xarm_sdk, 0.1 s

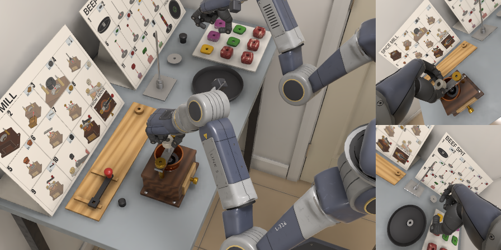R 552 -298 212, 0 0 -100, 100 0 0, 22, tips 16 21 106, 17 73 108, 6 44 74, -10 40 66, -21 39 59. L 524 82 175, 2 -2 -100, -99 16 -2, 20, tips 15 -30 124, 24 -64 125, 6 -65 126, -10 -43 56, -22 -42 51. Base. Camera 193 744 1127, 25 -59 -77, -93 -38 -1
right.set_servo_cartesian([552.3, -298.1, 212.0, -180.0, 0.0, 90.1])
right.set_gripper_position(199)
right.move_thumb(16.1, 20.8, 106.5)
right.move_index(16.7, 73.0, 107.9)
right.move_middle(6.4, 43.6, 74.1)
right.move_ring(-10.1, 40.1, 65.9)
right.move_little(-21.0, 39.3, 59.5)
left.set_servo_cartesian([523.7, 81.8, 174.6, -178.9, -0.9, -99.4])
left.set_gripper_position(174)
left.move_thumb(14.8, -29.8, 124.3)
left.move_index(23.6, -64.0, 125.1)
left.move_middle(6.0, -64.9, 125.7)
left.move_ring(-10.0, -42.6, 56.1)
left.move_little(-21.9, -42.0, 51.1)
base.move(0.0, 0.0, 0.0)

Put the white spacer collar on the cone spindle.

right.set_servo_cartesian([552.0, -298.0, 212.2, -180.0, 0.0, 90.1])
right.set_gripper_position(201)
right.move_thumb(16.1, 20.7, 106.5)
right.move_index(17.6, 73.4, 108.0)
right.move_middle(6.4, 43.5, 73.4)
right.move_ring(-10.2, 40.2, 65.3)
right.move_little(-21.3, 39.3, 58.8)
left.set_servo_cartesian([523.9, 81.3, 170.0, -178.9, -0.8, -99.4])
left.set_gripper_position(42)
left.move_thumb(15.5, -46.9, 119.3)
left.move_index(21.8, -56.2, 122.2)
left.move_middle(5.5, -55.2, 122.3)
left.move_ring(-10.1, -43.3, 55.3)
left.move_little(-21.3, -41.2, 50.7)
base.move(-0.1, 0.0, 0.0)
